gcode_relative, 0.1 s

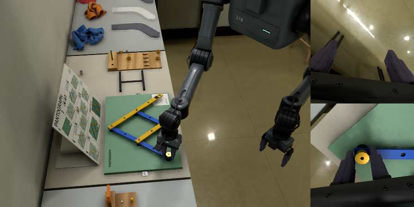R 515 -20 48, 0 0 -100, 46 -89 0, 31. L 242 308 128, 0 0 -100, 0 100 0, 94. Base. Camera 1176 670 1220, -48 -56 -67, -76 65 0

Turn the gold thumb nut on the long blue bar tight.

T1 G91 G1 X0.0 Y0.0 Z0.0 A0.0 B0.0 C0.0 S36.8
